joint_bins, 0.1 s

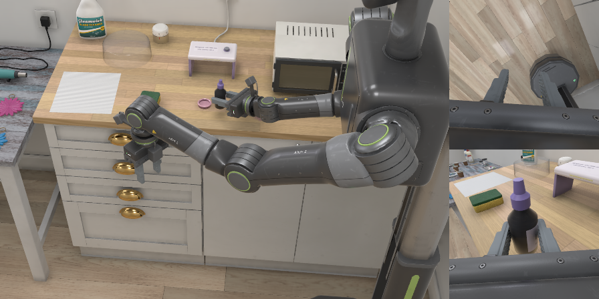R joints -11 21 87 -62 -30 -89, 474 -502 77, 80 -55 -26, -57 -82 0, 37. L joints 56 -16 50 -3 -103 165, 622 -20 196, 0 0 -100, -63 -78 0, 46. Torso joints 941. Camera 351 1116 1379, 5 -72 -69, -100 -8 2

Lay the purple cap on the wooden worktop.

133 129 118 126 116 137 72 128 128 128 128 128 128 106 128
